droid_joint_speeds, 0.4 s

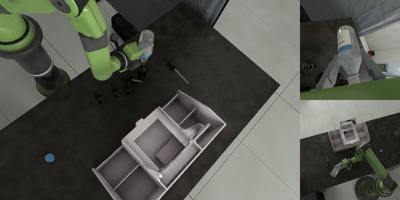R joints -24 58 122 -47 -76 123, 288 340 111, -2 90 -43, 19 43 88, 56. Camera 573 -14 766, -18 31 -93, 69 72 11

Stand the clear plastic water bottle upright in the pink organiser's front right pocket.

[-0.02, -0.03, 0.01, 0.01, 0.05, -0.04, 0.54]
